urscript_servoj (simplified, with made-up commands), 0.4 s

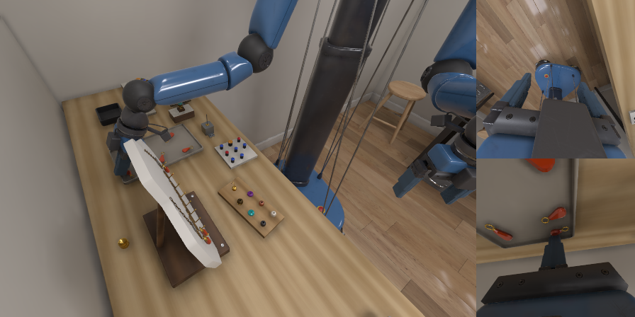R joints 51 14 75 3 -60 -6, 432 -641 26, 34 -36 -87, 73 69 0, 0. L joints -18 7 106 0 -114 18, 451 96 121, 0 0 -100, 0 -100 0, 94. Torso joints 802. Base. Camera 773 -291 509, -67 -6 -74, -13 99 4
right: servoj([0.8962, 0.2486, 1.3056, 0.0468, -1.0411, -0.0983])
right: rq_move(255)
left: servoj([-0.3113, 0.1308, 1.8544, 0.0000, -1.9855, 0.3113])
left: rq_move(0)
set_torso([0.802])
set_base([0.000, 0.000, 0.0000])

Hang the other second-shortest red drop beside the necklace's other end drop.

right: servoj([0.8837, 0.2621, 1.3334, -0.0150, -1.1380, 0.1341])
left: servoj([-0.3115, 0.1313, 1.8536, -0.0001, -1.9853, 0.3114])
set_base([0.000, 0.000, 0.0001])
